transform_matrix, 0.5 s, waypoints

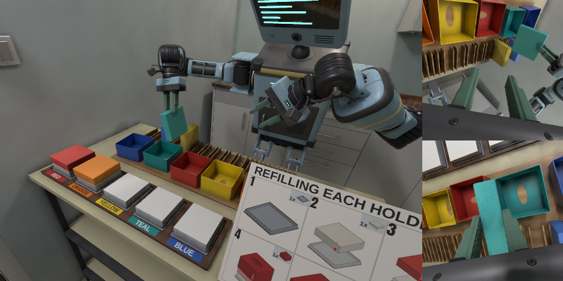R 473 -387 1052, 33 22 -92, 1 -97 -23, 28. L 528 -29 1126, -22 -70 -68, 0 -70 72, 38. Base. Camera 1068 85 1339, -79 -38 -49, -46 88 5
right matrix: 0.943 0.006 0.333 0.473 -0.072 -0.972 0.223 -0.387 0.325 -0.235 -0.916 1.052; gripper: 0.028
left matrix: 0.976 0.001 -0.217 0.528 -0.154 -0.698 -0.699 -0.029 -0.152 0.716 -0.681 1.126; gripper: 0.038
base: 0.000 0.000 0.000

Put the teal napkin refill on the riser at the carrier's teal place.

right matrix: 0.939 0.003 0.344 0.660 -0.186 -0.836 0.516 -0.309 0.289 -0.548 -0.785 1.015; gripper: 0.025
